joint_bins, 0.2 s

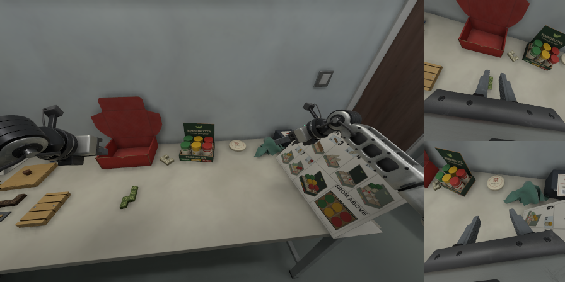R joints 38 55 -20 86 -108 66 -17, 582 -375 1028, 64 30 -71, 42 -91 0, 64. L joints 60 68 -54 118 -129 71 49, 522 301 1076, 70 1 -71, 1 -100 0, 22. Torso joints 467. Base. Camera 128 -11 1358, 82 -11 -56, -13 -99 0

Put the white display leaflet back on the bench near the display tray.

128 132 131 127 133 131 129 148 128 128 128 128 128 128 128 51 128 128 128 128
